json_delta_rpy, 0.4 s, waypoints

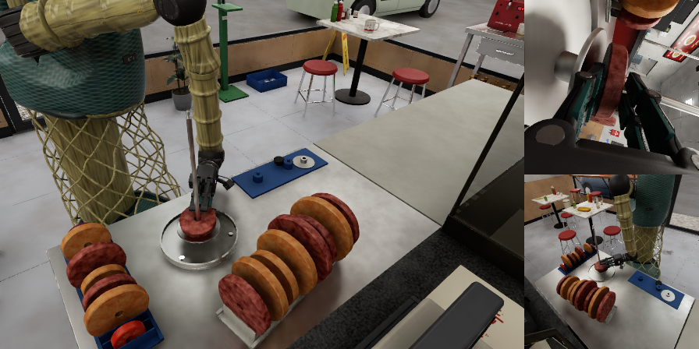R 666 -306 83, 39 -91 -14, 6 -13 99, 30. Camera 1089 -872 744, -31 73 -60, 90 42 5

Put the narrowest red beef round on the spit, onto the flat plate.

{"arm": {"position": {"x": -3.3, "y": 7.7, "z": 0.3}, "rotation": {"roll": -0.1, "pitch": 0.0, "yaw": -0.1}, "grip": 0.31}}
